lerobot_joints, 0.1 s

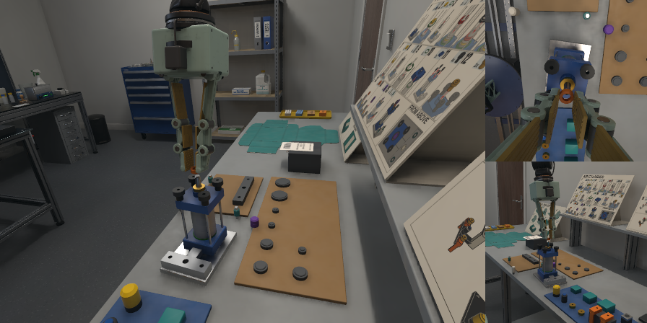R joints -18 27 112 -12 49 144, 643 147 1026, -8 -19 -98, 89 -45 1, 21. Torso joints 99. Camera 707 -368 1248, 6 91 -42, 99 -9 -5
{"j1.pos": -18.3, "j2.pos": 27.2, "j3.pos": 112.3, "j4.pos": -12.0, "j5.pos": 49.4, "j6.pos": 143.5, "grip.pos": 12, "t1.pos": 98.7}

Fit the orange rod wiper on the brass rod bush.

{"j1.pos": -18.2, "j2.pos": 27.9, "j3.pos": 113.6, "j4.pos": -12.6, "j5.pos": 46.7, "j6.pos": 144.3, "grip.pos": 6, "t1.pos": 98.6}
